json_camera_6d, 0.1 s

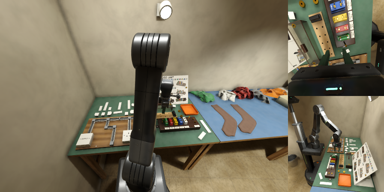R 150 108 760, 0 79 61, -7 61 -79, 42. Base. Camera 704, 0 -79 -61
{"arm": {"position": [0.150, 0.108, 0.760], "rotation": [0.998, 0.039, -0.056, -0.068, 0.610, -0.789], "gripper": 0.042}, "base": [0.000, 0.000, 0.000]}

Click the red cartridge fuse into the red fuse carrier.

{"arm": {"position": [0.116, 0.085, 0.801], "rotation": [0.953, 0.182, -0.243, -0.304, 0.582, -0.754], "gripper": 0.042}, "base": [0.000, 0.000, 0.000]}
